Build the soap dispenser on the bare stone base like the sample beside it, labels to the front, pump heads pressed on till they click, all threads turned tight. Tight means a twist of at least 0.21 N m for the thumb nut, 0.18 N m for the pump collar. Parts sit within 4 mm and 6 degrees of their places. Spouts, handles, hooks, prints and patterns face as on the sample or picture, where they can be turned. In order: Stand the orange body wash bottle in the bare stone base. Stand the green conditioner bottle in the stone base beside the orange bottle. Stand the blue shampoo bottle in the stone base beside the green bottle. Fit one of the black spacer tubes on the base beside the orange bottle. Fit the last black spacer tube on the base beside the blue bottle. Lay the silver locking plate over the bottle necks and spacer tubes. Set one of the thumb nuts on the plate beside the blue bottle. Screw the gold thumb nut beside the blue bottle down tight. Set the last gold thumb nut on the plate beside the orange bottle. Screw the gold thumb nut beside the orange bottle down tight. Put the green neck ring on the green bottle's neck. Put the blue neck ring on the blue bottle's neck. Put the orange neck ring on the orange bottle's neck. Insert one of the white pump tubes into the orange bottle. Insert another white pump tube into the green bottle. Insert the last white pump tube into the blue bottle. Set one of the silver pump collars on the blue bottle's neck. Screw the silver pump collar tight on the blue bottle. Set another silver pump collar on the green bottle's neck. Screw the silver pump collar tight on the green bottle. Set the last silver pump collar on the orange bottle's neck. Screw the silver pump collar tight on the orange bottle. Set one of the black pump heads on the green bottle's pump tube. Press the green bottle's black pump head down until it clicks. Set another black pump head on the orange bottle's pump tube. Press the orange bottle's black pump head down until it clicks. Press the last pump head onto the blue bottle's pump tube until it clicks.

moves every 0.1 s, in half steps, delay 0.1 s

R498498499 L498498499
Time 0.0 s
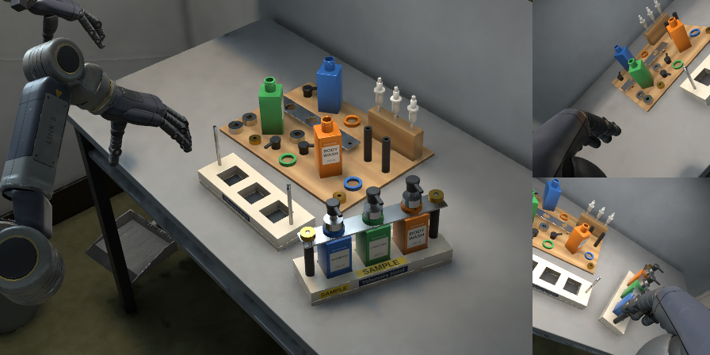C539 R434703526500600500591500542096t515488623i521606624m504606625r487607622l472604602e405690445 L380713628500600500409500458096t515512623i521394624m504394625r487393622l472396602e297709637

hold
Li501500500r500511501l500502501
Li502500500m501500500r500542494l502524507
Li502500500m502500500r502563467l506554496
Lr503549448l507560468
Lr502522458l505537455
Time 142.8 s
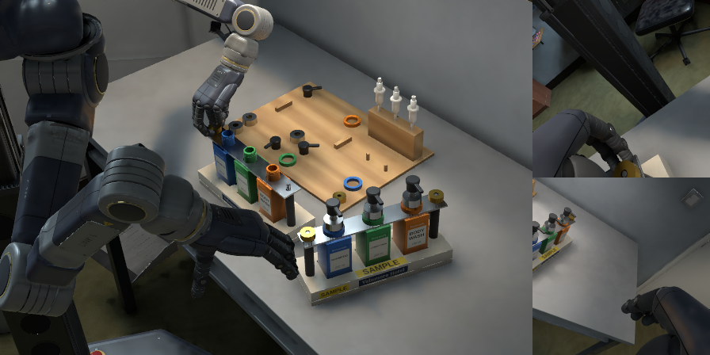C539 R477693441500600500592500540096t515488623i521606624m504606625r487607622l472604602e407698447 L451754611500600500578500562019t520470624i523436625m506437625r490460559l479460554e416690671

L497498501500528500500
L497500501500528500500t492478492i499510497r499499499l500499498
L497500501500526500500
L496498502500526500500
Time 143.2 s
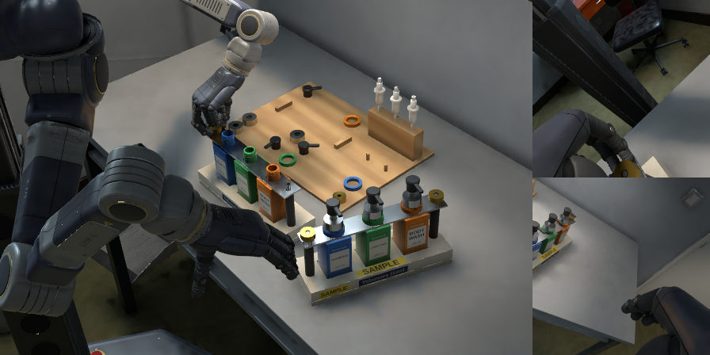C539 R478693441500600500592500540096t515488623i521606624m504606625r487607622l472604602e407698447 L451754611500600500590500543019t518470624i523435625m506437624r490459557l478459552e423689669

L496500502500524500500i499511497m500507497r500499499e525488493
hold
hold
hold
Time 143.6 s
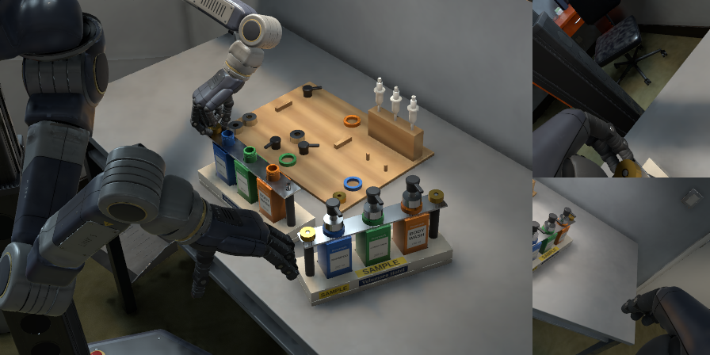C539 R477693441500600500592500540096t515488623i521606624m504606625r487607622l472604602e406697447 L451754611500600500595500532019t518470624i524435625m505438624r490458556l478459551e426687668

Lt494481493i499510497m501506498r500499500
L497500505500500500500t497492498i500504499m500502499
L497500505500498500500t500501500i500499500m500499500r500501500
L497500505500494500500t500502500i500498500m500498500r500501500
L497500505500484500500t500503500i500497500m500497500
L498500503500474500500t499503500i500496500m500497500
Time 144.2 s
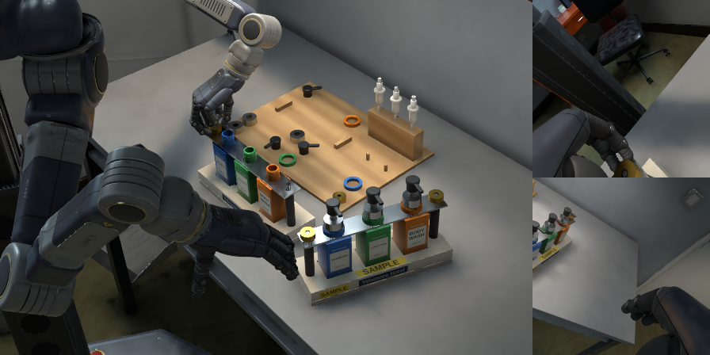C539 R477693441500600500592500540096t515488623i521606624m504606625r487607622l472604602e406697447 L451754611500600500593500536024t518473625i524433625m505435625r490458556l478459551e425688669

L497500501500466500500t499504500m500495500r500500503l500500502
L497498501500464500500t497494500i499505500m501498501r500501510l501502509
L497498501500476500500t497494500i499505500m501498501
L498500499501490498500t498494500i500506500r500501506
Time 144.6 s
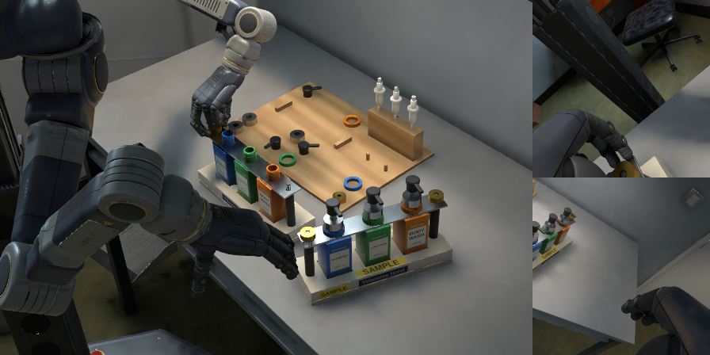C539 R477693441500600500592500540096t515488623i521606624m504606625r487607622l472604602e407697447 L451754612500600500582500557026t516473625i524433626m506431625r490459563l479460557e418690670

L498500499t500499500i500506500
L497500501500504500500t500494498i500503499m500502499
L499500502500514500500t501485496i499506498m500507498r500500498l500500498e517490500
L499500502500522500500t502476492i498509497m500510497r500500497
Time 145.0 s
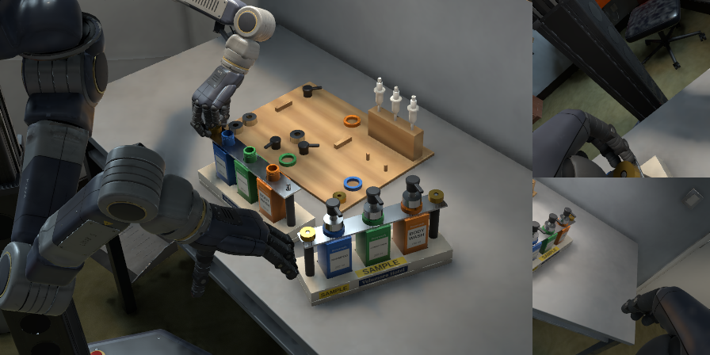C539 R477693441500600500592500540096t515488623i521606624m504606625r487607622l472604602e407697447 L451754612500600500582500557023t516471625i524436626m506432625r490460566l479461560e417690671

L498498499500526500500t502476491i498511496m500509497r500500497l501500497
L496498499500526500500i498513496r500500497
L496498499498526499500t499477492r500500497l501500498
L496498499500528500500r500500497l500500498
